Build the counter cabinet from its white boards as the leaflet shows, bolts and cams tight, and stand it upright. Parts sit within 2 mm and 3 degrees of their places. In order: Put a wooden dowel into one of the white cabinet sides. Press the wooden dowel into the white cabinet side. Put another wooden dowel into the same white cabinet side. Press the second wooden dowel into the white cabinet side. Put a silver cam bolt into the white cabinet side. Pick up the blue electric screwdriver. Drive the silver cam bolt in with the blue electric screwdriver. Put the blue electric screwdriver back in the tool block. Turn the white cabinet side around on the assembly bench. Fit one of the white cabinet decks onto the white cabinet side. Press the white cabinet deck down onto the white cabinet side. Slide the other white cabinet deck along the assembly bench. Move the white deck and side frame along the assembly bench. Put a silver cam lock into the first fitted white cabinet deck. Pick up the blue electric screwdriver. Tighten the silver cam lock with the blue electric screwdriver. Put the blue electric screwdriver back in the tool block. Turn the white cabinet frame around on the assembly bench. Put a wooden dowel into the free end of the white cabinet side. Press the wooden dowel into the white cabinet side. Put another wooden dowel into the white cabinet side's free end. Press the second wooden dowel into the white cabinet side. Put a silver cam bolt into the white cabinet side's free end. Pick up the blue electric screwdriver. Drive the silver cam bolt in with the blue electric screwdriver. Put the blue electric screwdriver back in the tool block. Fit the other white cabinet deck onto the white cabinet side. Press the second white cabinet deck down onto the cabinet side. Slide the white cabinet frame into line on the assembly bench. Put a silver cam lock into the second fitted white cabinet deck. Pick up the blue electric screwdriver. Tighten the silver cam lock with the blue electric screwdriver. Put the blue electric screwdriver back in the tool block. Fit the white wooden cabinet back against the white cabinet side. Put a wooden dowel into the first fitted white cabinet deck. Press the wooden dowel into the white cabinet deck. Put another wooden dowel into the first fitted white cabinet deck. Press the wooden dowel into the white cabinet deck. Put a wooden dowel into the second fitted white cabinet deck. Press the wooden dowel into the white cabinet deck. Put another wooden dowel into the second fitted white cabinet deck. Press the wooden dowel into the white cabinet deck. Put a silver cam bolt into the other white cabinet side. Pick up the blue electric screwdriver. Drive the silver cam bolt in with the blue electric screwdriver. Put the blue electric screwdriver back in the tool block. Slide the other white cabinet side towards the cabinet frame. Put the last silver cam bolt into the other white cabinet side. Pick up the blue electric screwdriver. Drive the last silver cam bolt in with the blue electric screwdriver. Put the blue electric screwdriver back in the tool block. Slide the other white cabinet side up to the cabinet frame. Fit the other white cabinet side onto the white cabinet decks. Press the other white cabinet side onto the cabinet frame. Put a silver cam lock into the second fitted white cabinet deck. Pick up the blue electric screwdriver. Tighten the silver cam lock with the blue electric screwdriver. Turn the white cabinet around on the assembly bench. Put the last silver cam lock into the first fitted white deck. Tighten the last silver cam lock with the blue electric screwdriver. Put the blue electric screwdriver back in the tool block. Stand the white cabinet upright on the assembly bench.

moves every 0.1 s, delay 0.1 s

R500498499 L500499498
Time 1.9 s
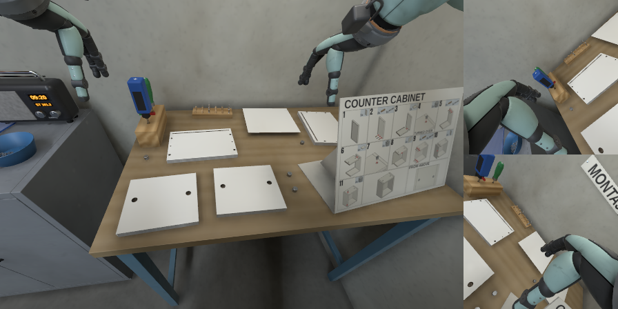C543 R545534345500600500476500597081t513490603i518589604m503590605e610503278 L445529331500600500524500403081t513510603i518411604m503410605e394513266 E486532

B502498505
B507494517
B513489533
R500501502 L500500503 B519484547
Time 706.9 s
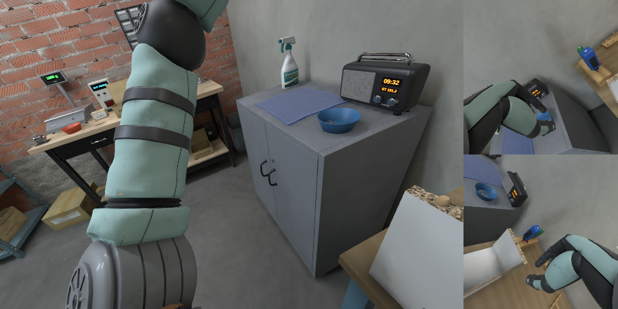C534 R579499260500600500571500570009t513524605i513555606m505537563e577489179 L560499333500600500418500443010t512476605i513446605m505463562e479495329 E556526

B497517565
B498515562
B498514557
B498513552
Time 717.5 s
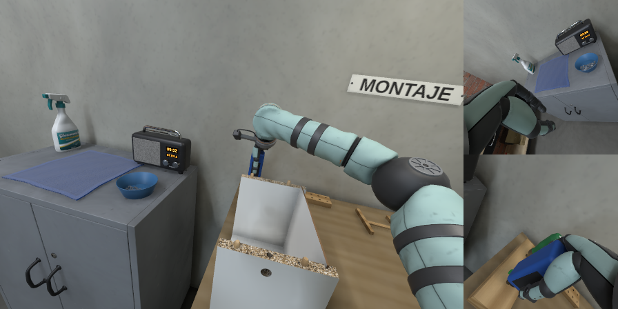C520 R528556394500600500521500598044t513512605i517571606m503566605e575524317 L408503303500600500545500411010t512476605i513446605m505463562e401500221 E472507

Rt500513497i500489498m501482496
Rt500513497m501481496
hold
Ri500495499
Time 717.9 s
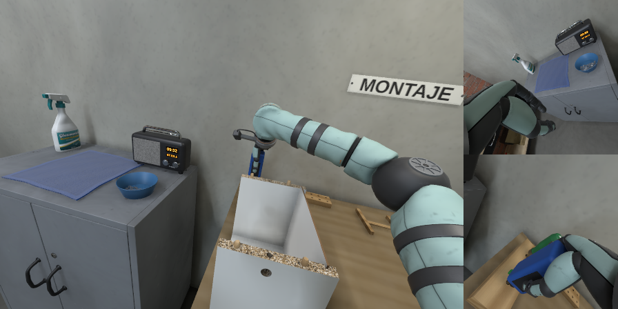C520 R528556394500600501521499598037t514514604i517565605m504563606e575524317 L408503303500600500545500411010t512476605i513446605m505463562e401500221 E472507

R499495498
R499487498
R499477497
R500469497
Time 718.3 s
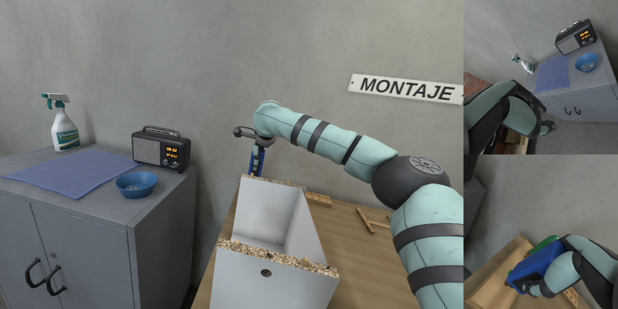C521 R528552394501600501521499598037t514514604i517564605m504563606e574522316 L408503302500600500545500411010t512476605i513446605m505463562e401500221 E472507

R500465496t499515497
R499464497
R498461497500501501500
R497454495500503503500
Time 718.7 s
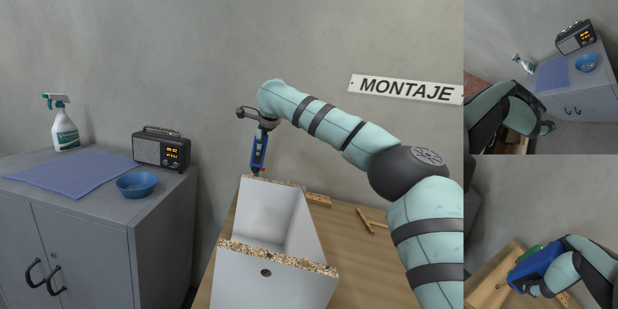C520 R528538394500600501522499598037t514513604i517564605m504562606e569518316 L408503302500600500545500411010t512476605i513446605m505463562e401500221 E472507

R493448491501505505500
R486445485502507506500
R480448478502508507500
R474453472502507507500
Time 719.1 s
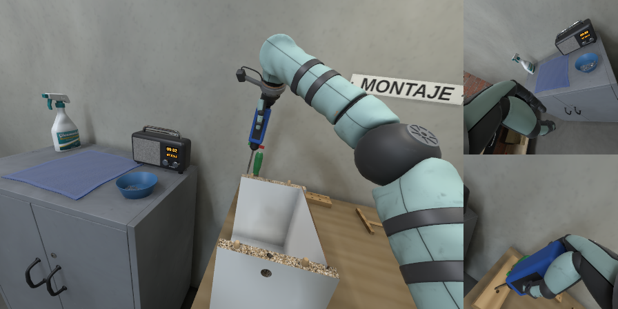C520 R522515389491600503531500595037t513513604i517564605m504562606e557509312 L408503302500600500545500411010t512476605i513446605m505463562e401500221 E472507

R471459468503506506500
R470465464503505506500e484481484
R469469461503503505500e488482483
R469472458503500504500e489484485
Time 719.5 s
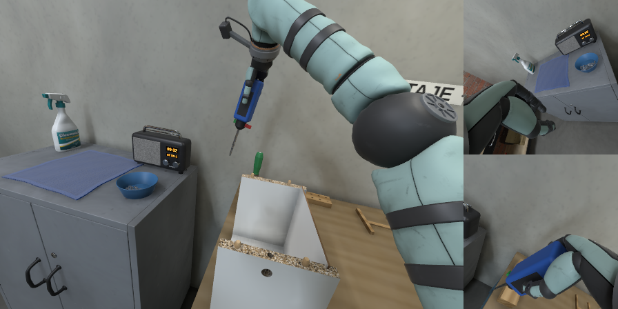C520 R508500375482598508538499593037t513513604i517563605m504562606e551500305 L408503302500600500545500411010t512476605i513446605m505463562e401500221 E472507

R469474456503498503500e491486485
R469477455503496502500e491486485
R471478453502493501500e492487484
R473479452502490500500
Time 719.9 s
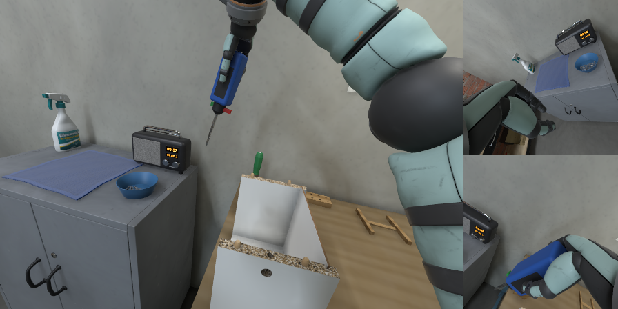C520 R494490356479597511532496595037t513513604i517563605m504562606e549493298 L408503303500600500545500411010t512476605i513446605m505463562e401500221 E472507

R475479451502487498500t498516497i500497500m500484494
R477480450501483496500
R481481449501479495500
R485482450501475494500
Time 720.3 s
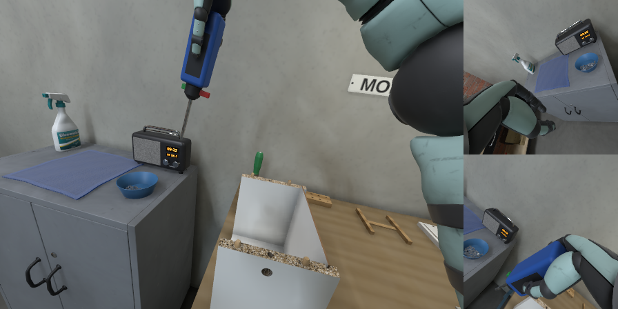C520 R484482334481598509508492599037t512513604i517563605m503562606e547488291 L408503302500600500545500411010t512476605i513446605m505463562e401500221 E472507

R490484455500474493500
R495487462499473492500
R498490468499473492500
R501493474498473492500
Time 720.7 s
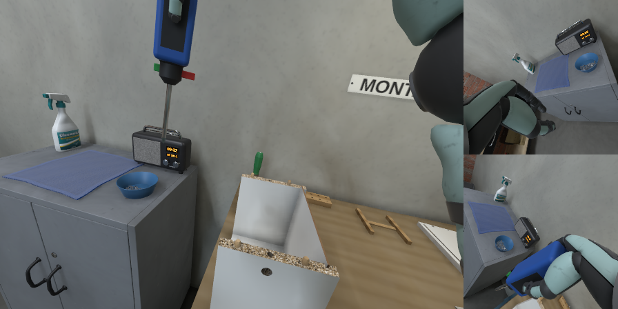C520 R480477317490599504468493594037t512513604i517563605m503562606e547486288 L408503303500600500545500411010t512476605i513446605m505463562e401500222 E472507

R502497481498476492500
R503501488499480493500
R502502494499487496500
hold
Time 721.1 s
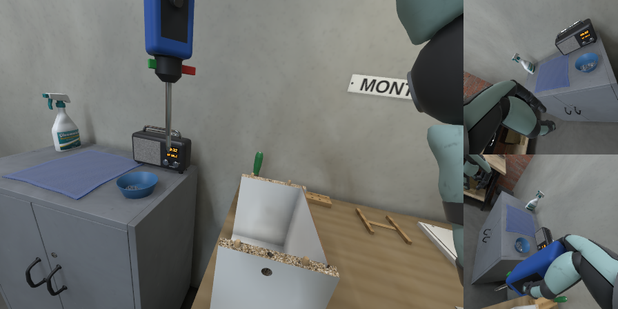C520 R481478311500600501441499581037t512513604i517563605m503562606e547486289 L408503303500600500545500411010t512476605i513446605m505463562e401500222 E472507

hold
R502498499500500500500
hold
B498500497
B491498488
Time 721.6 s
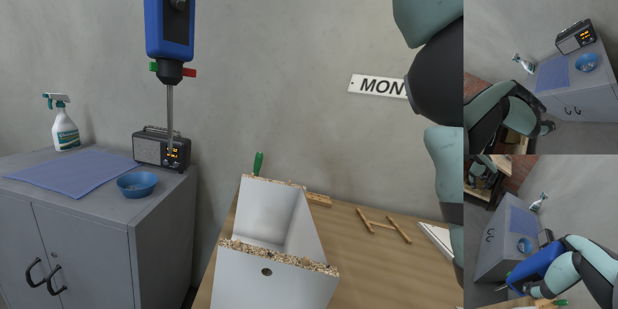C520 R481478311500600500441500580037t512513604i517563605m503562606e548487289 L408503303500600500545500411010t512476605i513446605m505463562e401500221 E472507

B481495475
B471493462
B462492450
B455490441
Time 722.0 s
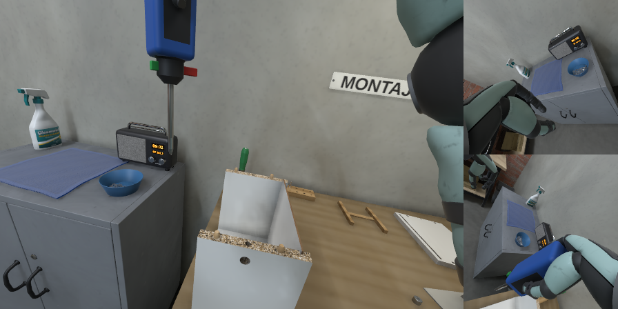C521 R482478310500600500441500581037t512513604i517563605m503562606e553486285 L409503302500600500545500411010t512476605i513446605m505463562e405499220 E472507

B450489434
B447489428
B445490426
B444490426
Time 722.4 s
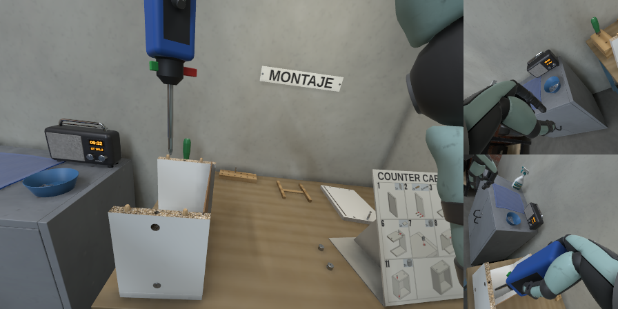C521 R481478311500600500441500580037t512513604i517563605m503562606e552487285 L408503302500600500545500411010t512476605i513446605m505463562e404500222 E472507

B446489429
B451490434
Rm501483493 B456491442
B463492451
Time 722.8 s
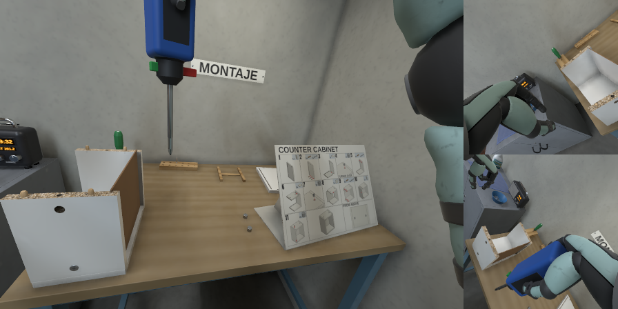C520 R481478311499600500441499580037t512513604i517563605m503562606e549487288 L408503303500600500545500411010t512476605i513446605m505463562e402500223 E472507

B472494462
B482496476
B492498489
B502499495
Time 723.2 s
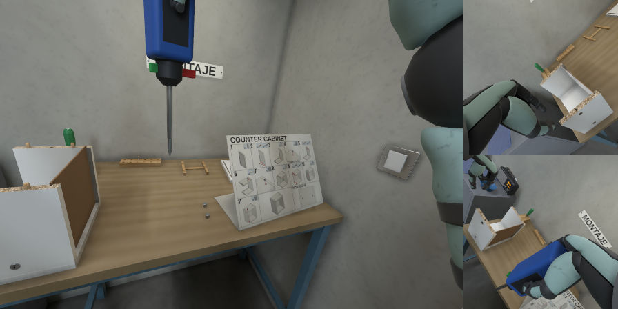C520 R481478312499600500441499580037t512513604i517563605m504562606e546487291 L407503303500600500545500411010t512476605i513446605m505463562e400500223 E472507

B511498491
B519496483
R503498501 B527494476
B535492469
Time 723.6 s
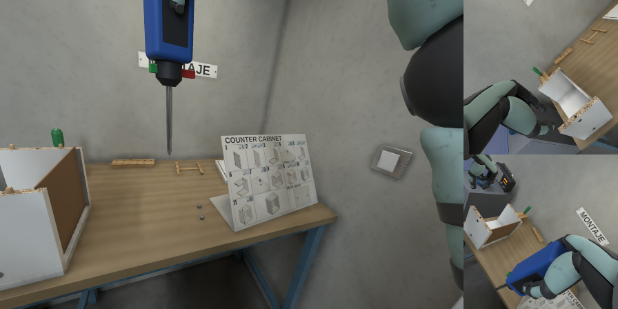C520 R481478312500600500441500580037t512513604i517563605m504562606e548487292 L408504303500600500545500411010t512476605i513446605m505463562e401500226 E472507

B542490462
B547489456
B552487451
B556486448
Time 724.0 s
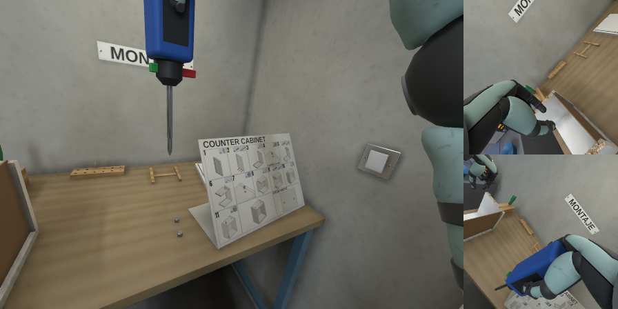C520 R481478312500600500441500580037t512513604i517563605m504562606e548487292 L408504303500600500545500411010t512476605i513446605m505463562e401500228 E472507

B560485446
B561485444
B561484443
B561484443
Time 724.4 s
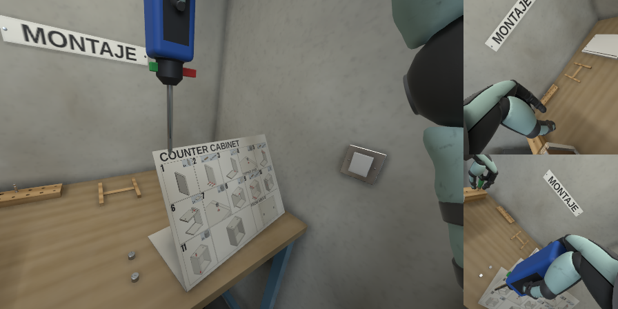C520 R481478311500600500441500580037t512513604i517563605m504562606e549487292 L408504303500600500545500411010t512476605i513446605m505463562e401500227 E472507

B559485445
B555487449
B551488453
B546489458
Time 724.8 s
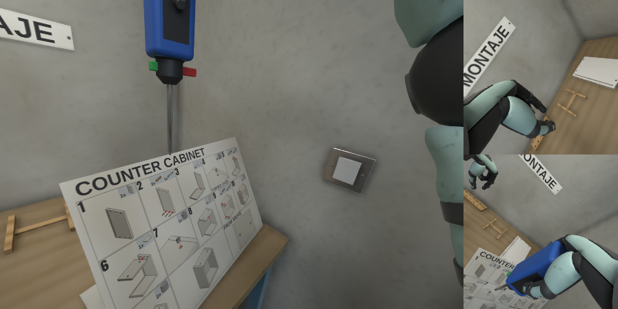C521 R481478311500600500441500581037t512513604i517563605m504562606e549486290 L408503302500600500545500411010t512476605i513446605m505463562e401499225 E472507

B540490463
B533492470
B525494477
B517496484
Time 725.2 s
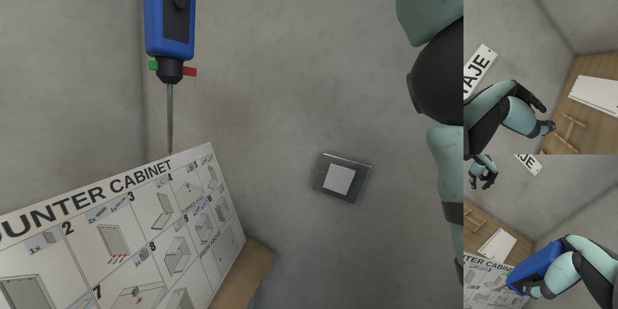C521 R481478311500600500441500581037t512513604i517563605m504562606e548486289 L408503302500600500545500411010t512476605i513446605m505463562e401499222 E472507

B508498492
hold
hold
hold
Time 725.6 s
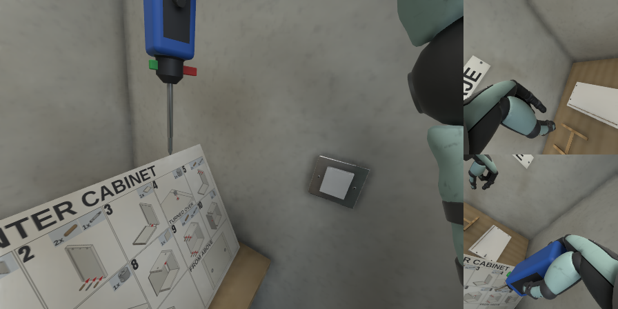C521 R481478310500600500441500580037t512513604i517563605m504562606e548486289 L408503302500600500545500411010t512476605i513446605m505463562e401499220 E472507

hold
Rt500516498i501498500
hold
hold
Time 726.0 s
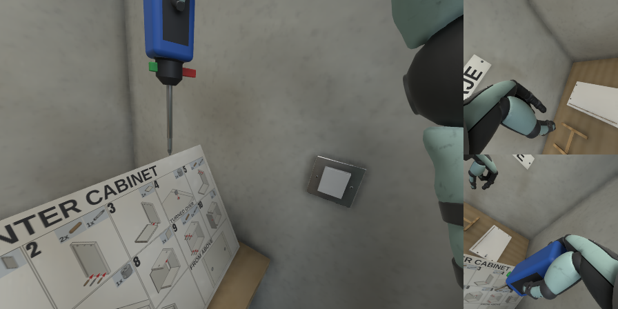C520 R481478311500600500441500580038t513513604i518563605m504562606e547487289 L408504303500600500545500411010t512476605i513446605m505463562e401500221 E472507

hold
hold
R501497499 L501497499
R500492500 L500489502
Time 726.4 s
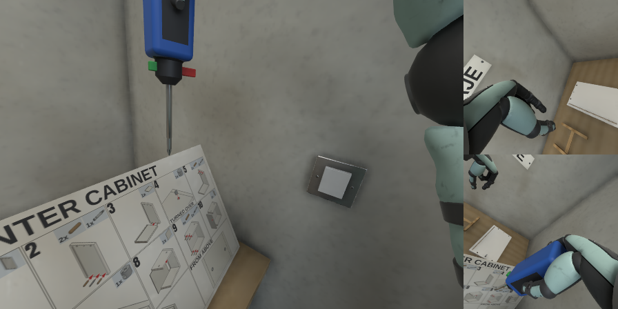C520 R481478311500600500441500580038t513513605i518563605m504562606e547487289 L408503303500600500545500411010t512476605i513446605m505463562e401500222 E472507

R497488501500501500500 L500483506500502501500
R488490503501502500500 L499497518502510505500
R479495507501503501500 L497518530504519510500
R470506511501503501500 L495535536505524511500
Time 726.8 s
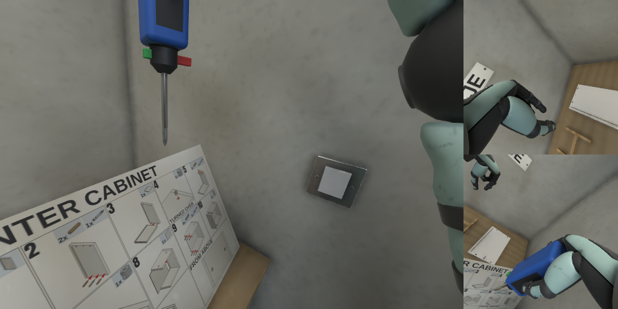C520 R477475313500600501442499582038t513513605i518563605m504562606e537486285 L407502309495600502535503406010t512476605i513446605m505463562e402502228 E472507

R466517513501503500500 L495544536506524510500
R467524512501503500500 L497547534506522509500
R470527510501503501500 L499547533506520508500
R474528509 L501547532506517506500
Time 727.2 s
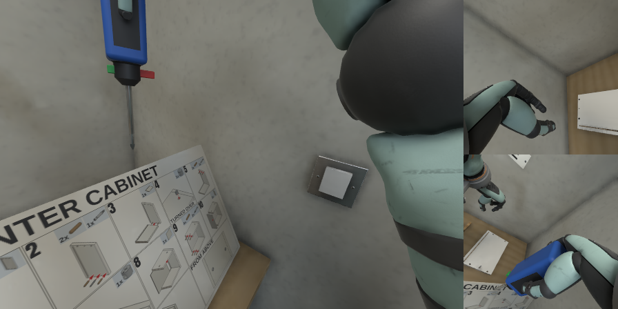C520 R463483318500600501446499584038t513513605i518563605m504562606e529491287 L405521325483598513500513401010t512476605i513446605m505463562e395516233 E472507

R476530509501502501500 L500548532506514504500e492531515
R476532509501502501500 L500549533506512502500
R477534509501502501500 L499549533505510501500
R479535508501502501500 L500550532505507499500
